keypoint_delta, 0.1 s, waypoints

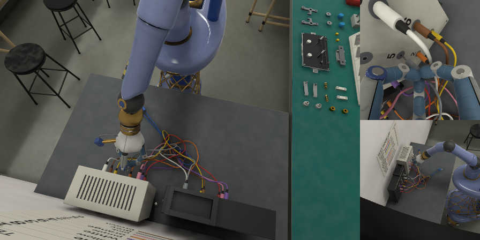R -159 703 131, -14 81 -57, 17 58 80, 0, tips 0 -7 131, 8 2 135, -8 3 135. Base. Camera 809, 2 92 39, 100 -2 0

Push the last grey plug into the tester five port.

R499499495500503503499498496t500507495i483492486m517492486 B500500500
